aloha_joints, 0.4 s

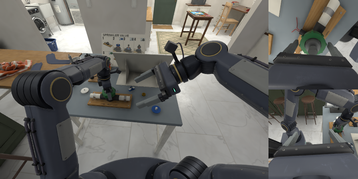R joints -24 -12 -5 105 35 73 106, 301 -51 339, 4 85 -53, 100 -5 -1, 110. L joints -27 41 -18 74 -8 71 119, 542 114 91, 0 0 -100, -97 -23 0, 105. Torso joints 390. Base. Head -6 46. Camera 52 -9 605, 69 -7 -72, -10 -100 0
[-0.478, 0.713, -0.322, 1.294, -0.141, 1.244, 2.077, 0.95, -0.412, -0.209, -0.081, 1.840, 0.613, 1.281, 1.843, 1.00, 0.390, 0.000, 0.000, 0.000, -0.099, 0.799]

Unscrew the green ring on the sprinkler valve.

[-0.355, 0.695, -0.118, 1.297, -0.272, 1.257, 1.222, 0.95, -0.412, -0.209, -0.081, 1.840, 0.613, 1.281, 1.843, 1.00, 0.390, 0.000, 0.000, 0.000, -0.098, 0.799]
